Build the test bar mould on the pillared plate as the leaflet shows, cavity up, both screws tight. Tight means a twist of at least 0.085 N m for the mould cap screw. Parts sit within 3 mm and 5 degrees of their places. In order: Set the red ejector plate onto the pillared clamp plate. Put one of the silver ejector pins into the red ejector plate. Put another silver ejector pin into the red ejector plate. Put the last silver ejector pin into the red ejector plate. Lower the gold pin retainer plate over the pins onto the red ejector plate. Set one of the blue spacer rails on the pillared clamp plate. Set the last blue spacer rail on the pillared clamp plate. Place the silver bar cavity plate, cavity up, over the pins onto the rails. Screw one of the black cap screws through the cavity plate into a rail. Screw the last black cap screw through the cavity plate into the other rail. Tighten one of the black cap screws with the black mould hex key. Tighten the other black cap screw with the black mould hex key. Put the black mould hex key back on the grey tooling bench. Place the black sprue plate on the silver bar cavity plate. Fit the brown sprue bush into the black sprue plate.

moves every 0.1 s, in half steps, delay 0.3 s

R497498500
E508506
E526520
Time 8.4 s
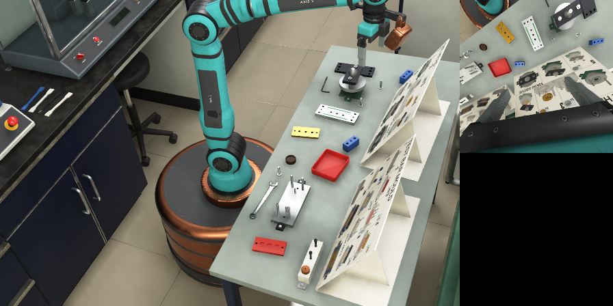C544 R582758618500600500565500576110

E543532
E545534
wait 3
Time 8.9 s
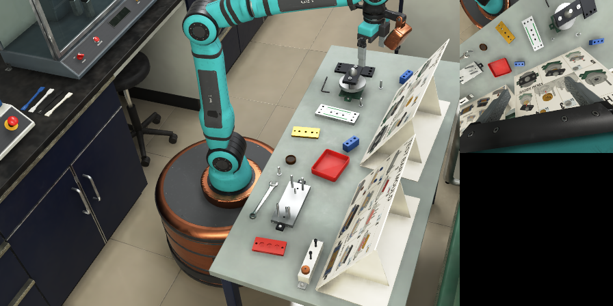C544 R582758618500600500565500576110

hold
hold
hold
hold
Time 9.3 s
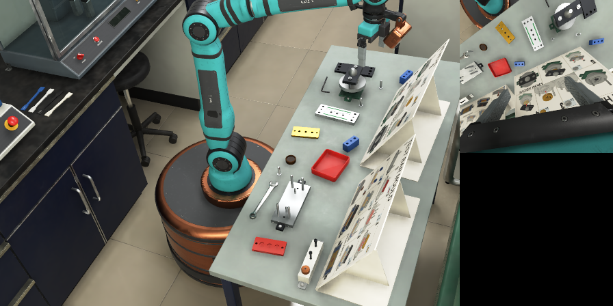C544 R582758618500600500565500576110

R489502491499498498500
R478508474497498497500
R456520448495496494500
R437534422494492492460
R418544399491490489460
R406552383490488488460
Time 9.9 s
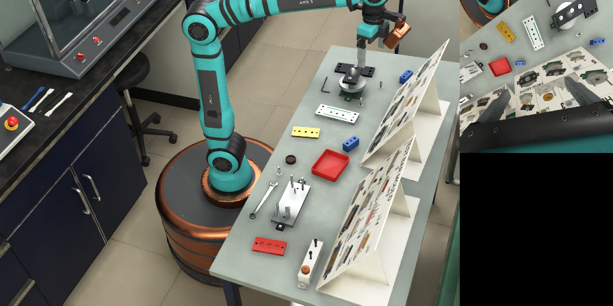C544 R581759616501600499564500576110

R401556375489488486478
R398558374489488486500
R399558373489488486500
R398558374488486486500
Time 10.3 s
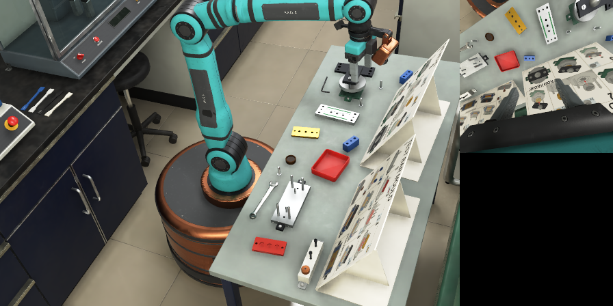C544 R568767600507600495560500580063

R399560373489486488500
R399560375490488488500
R400562374489488486500
R402562375489488486500
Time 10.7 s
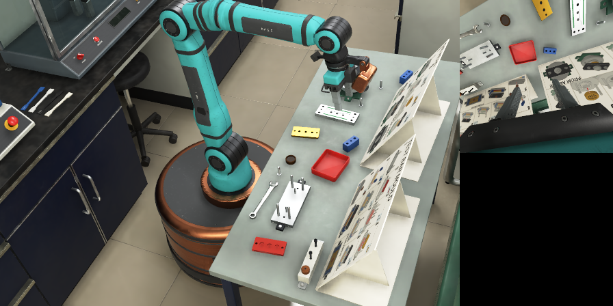C544 R552777579516598491554499584063

R400564375489488485500
R402564376491488487500
R400566376491488487500
R401566375491488487500
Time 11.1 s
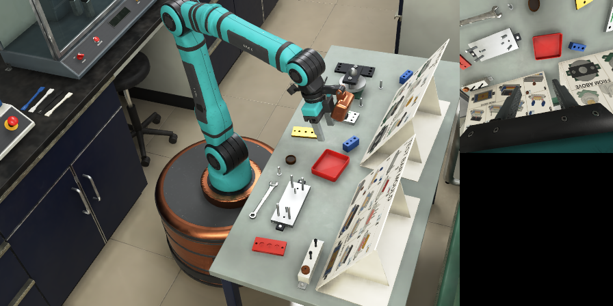C544 R536787558524596488548499588063

R402568376491488486500
R402570378493488485500
R403572379494488485500
R404574380492488486500
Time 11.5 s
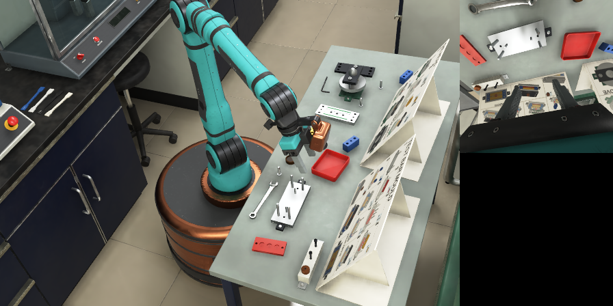C544 R520798538533593486541499591063

R409578385492488486500
R415580393493490488500
R428576411494492489500
R443570431495494491500
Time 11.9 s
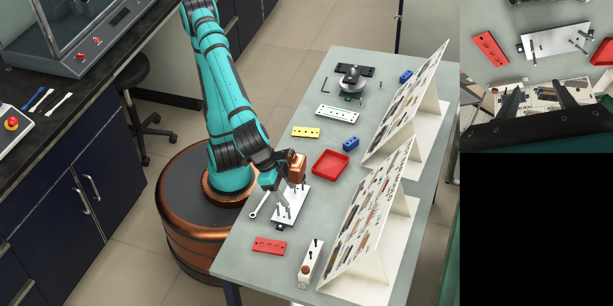C544 R505810518542590485534499594063

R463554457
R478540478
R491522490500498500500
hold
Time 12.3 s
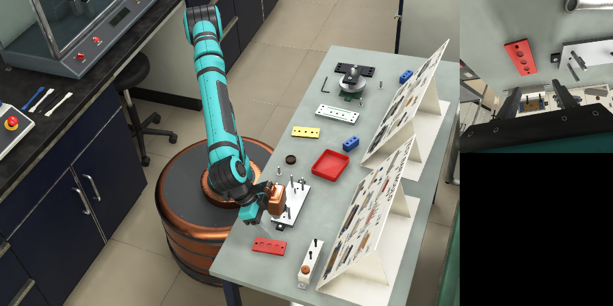C544 R493823503548586485530500595063

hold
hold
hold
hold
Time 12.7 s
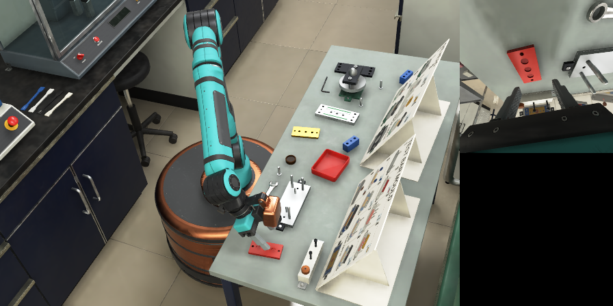C544 R491827501549586486529500596063

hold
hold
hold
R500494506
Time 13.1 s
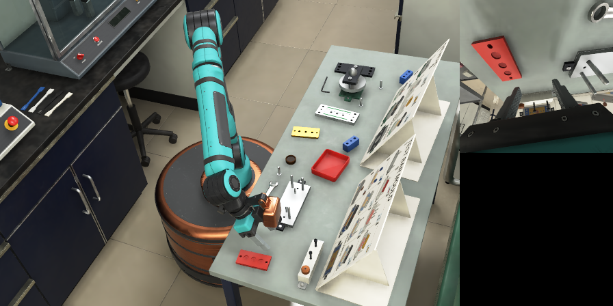C544 R491827501549586486529500596063

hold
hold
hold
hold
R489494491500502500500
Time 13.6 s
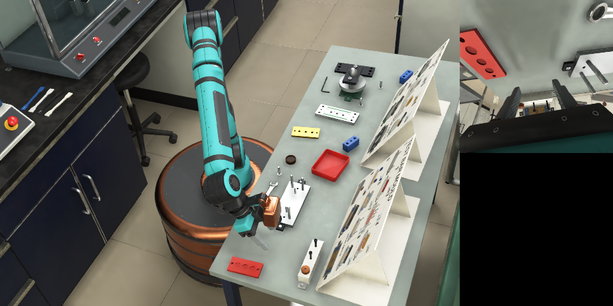C544 R491827501549586486529500596063

R473490479
R447484455499506498500
R424482437499508498500
R414488426497510499500
R418496430498508501500
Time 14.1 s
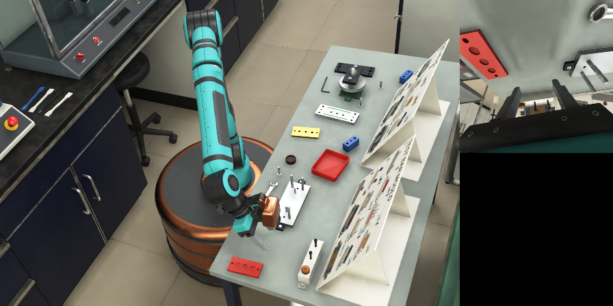C544 R489826499549586485529500596063

R441506451498506501500
R462514471
R483512487
hold
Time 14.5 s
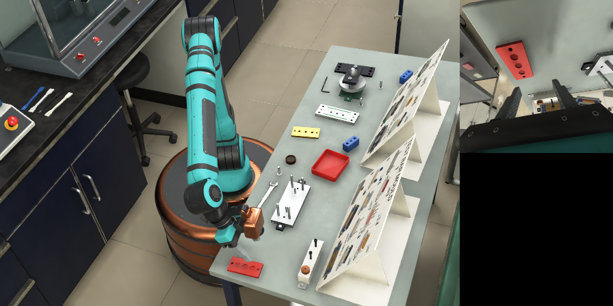C544 R476825488549585482534500594063

hold
hold
hold
hold
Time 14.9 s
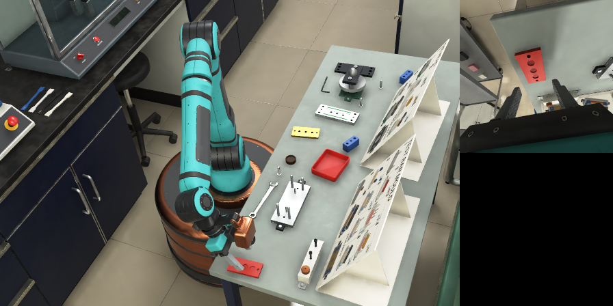C544 R473827485549585482535500594063

hold
R499506503
R499516503
R499528503
R501536502
R501538502
R501538504
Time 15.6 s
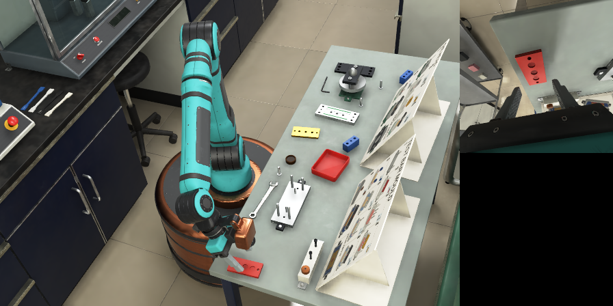C544 R473829485549585482535500594063

R500530504
R499520503
hold
hold
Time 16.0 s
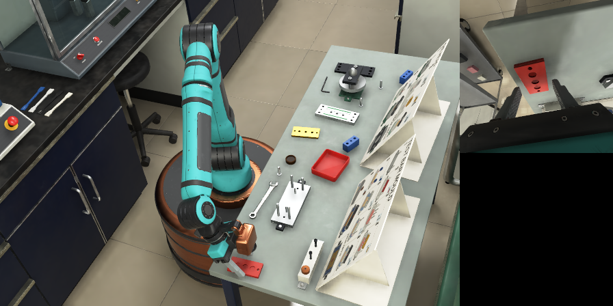C544 R473836485549586482535500594063

hold
R501498502500500500470
hold
hold
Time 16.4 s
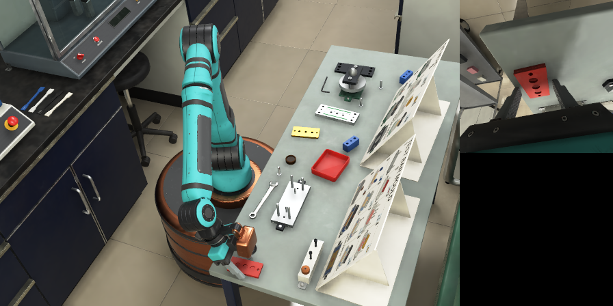C544 R473837485548585482535500594063

hold
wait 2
R500482504
R503466507500504500500
R512442521500516500500
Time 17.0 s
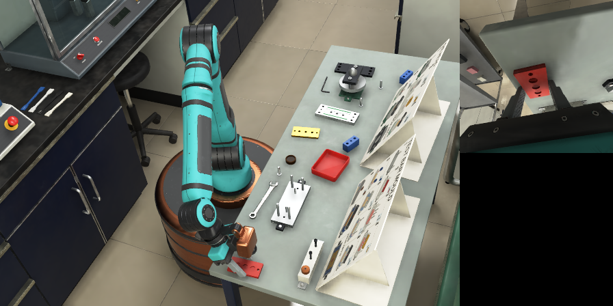C544 R473837485548586482535500594048

R524426536500530500500
R538420556500548500500
R548424570500560500500
R555436580499570498500
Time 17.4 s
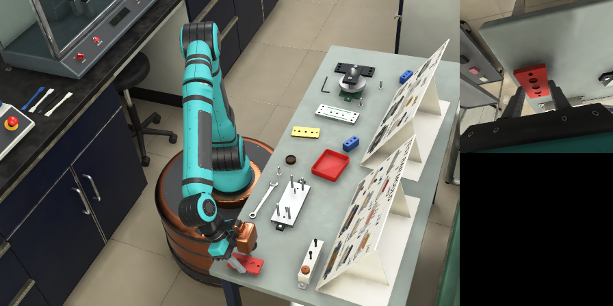C544 R474831487547586479542500591048

R557444585499572498500
R555454582499572498500
R552460581499570499500
R550468578498568499500
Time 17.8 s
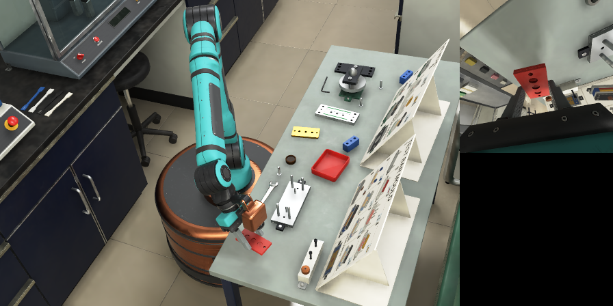C544 R483820499536586463572500570048

R550472577500566500500
R548476577500564500500
R549480578500564500500
R547486579500564500500
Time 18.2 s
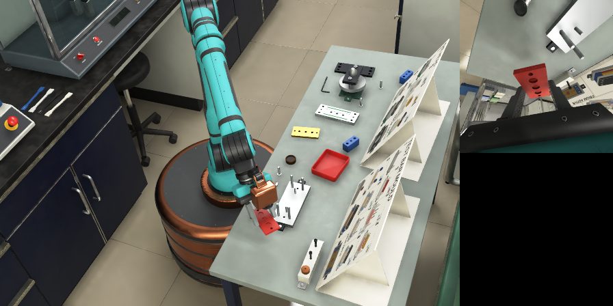C544 R491814512519586452593500537048

R548494583500568498500
R549500586500570498500
R549514585500570498500
R545528578500564500500
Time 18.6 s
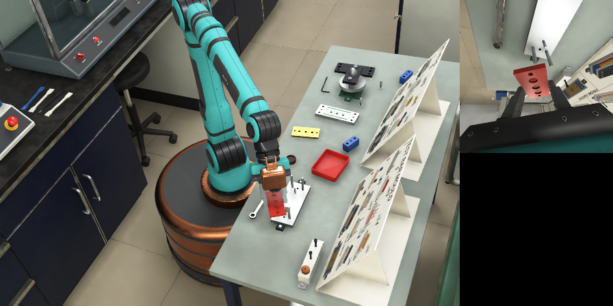C544 R499812525501586448600500502048

R534546561500550500500
R522560542502534499500
R510560522502518499500
R505550511
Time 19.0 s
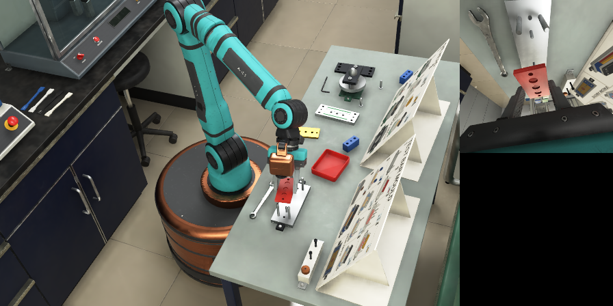C544 R507816537483585451594500466048

R500530504
hold
hold
hold
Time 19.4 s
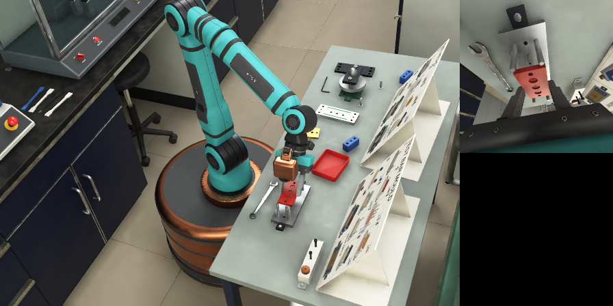C544 R509825540479586453591500459048

hold
hold
hold
hold
hold
R498498501
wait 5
R500502500498502501500
R501506502
R501510502
R501512502
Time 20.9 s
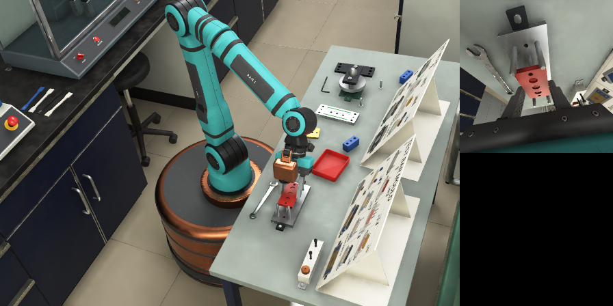C544 R508826540479586453591500459048

R500514500
R500516500
R498524501
R499530503
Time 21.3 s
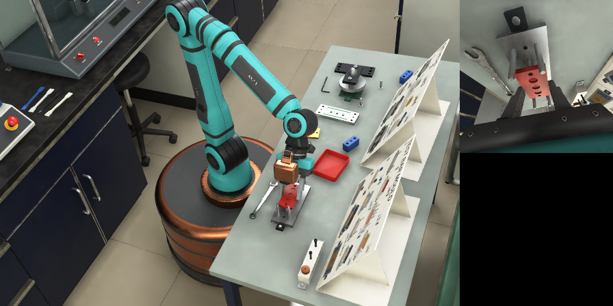C544 R509828540478585453591500458048

R499528503
R499518503
R498508501
hold
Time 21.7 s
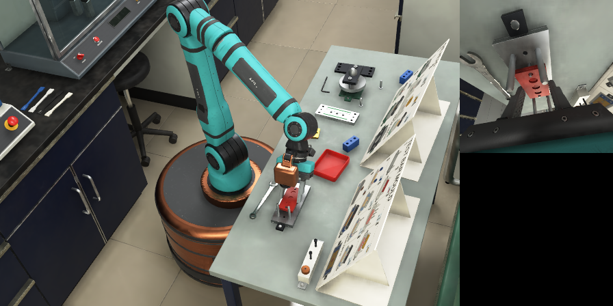C544 R509832540478585453591500458048

hold
R500500500500500500510
R500500500500500500509
hold
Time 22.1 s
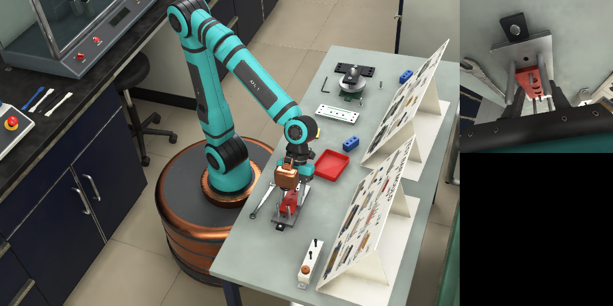C544 R509834540478585453591500458048

R499498503
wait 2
R499484503
R502466504500498500500
R510440517500490500500
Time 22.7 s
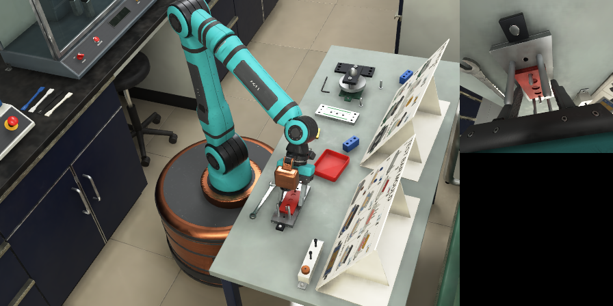C544 R509834540478585453591500458057

R523422536500478500500
R542416564500464500500
R558422584500452500468
R571438600500442500500
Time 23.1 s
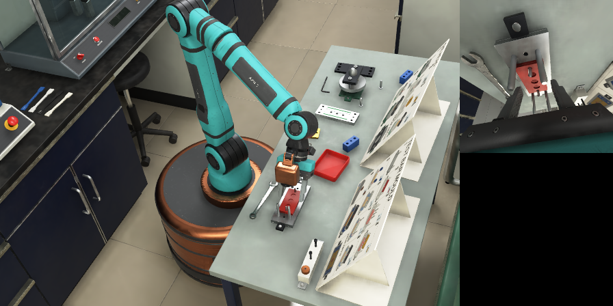C544 R510827542480585452593500462057

R575452608502438499500
R578466612502436500500
R579472613502436500500
R578478616502434498500
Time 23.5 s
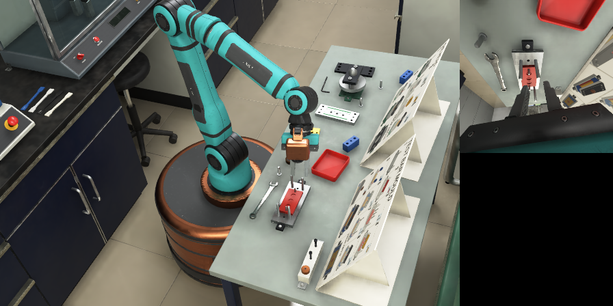C544 R521816557495585448600501491025

R580482617502434498500
R578488618502434498500
R579492618502434499500
R578496620503434499500
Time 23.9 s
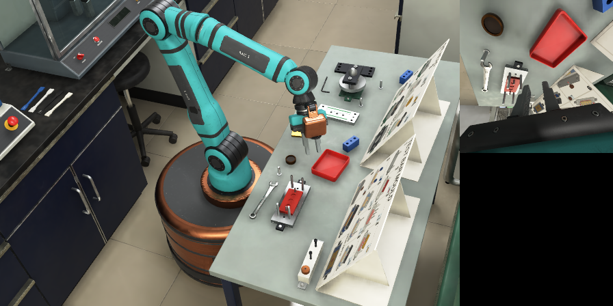C544 R534812575513586450596501527025

R578498621503434499500
R579500624503432499500
R577502623503432500500
R578506622503432500500
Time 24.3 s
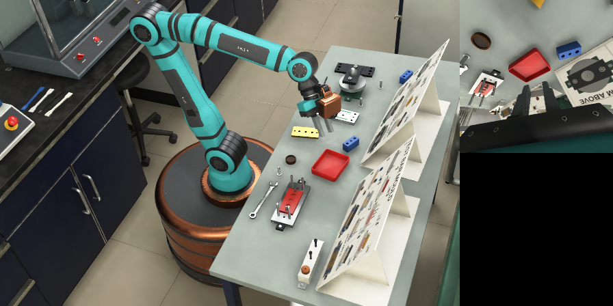C544 R547810594530586458580501560025

R576508623503434500500
R576512623503434500500
R575516623503434501500
R574518624502434499500
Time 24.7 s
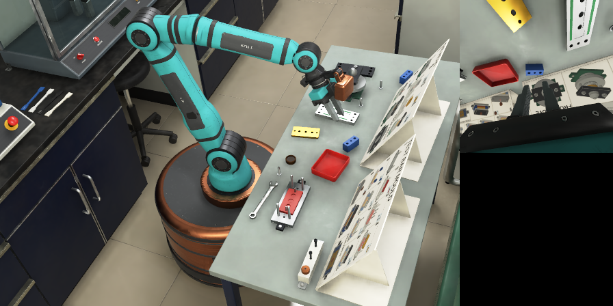C544 R560811614543586473552501585025

R573522624502434499500
R570526620502436499500
R565532612502440500500
R554538596502448500500
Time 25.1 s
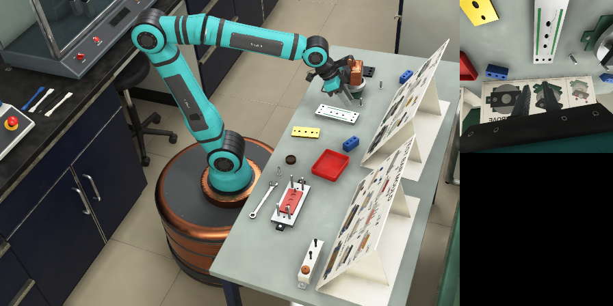C544 R572814634549587490517501598025

R542540578502460500500
R528536552502472500500
R516532530502484500500
R508520515
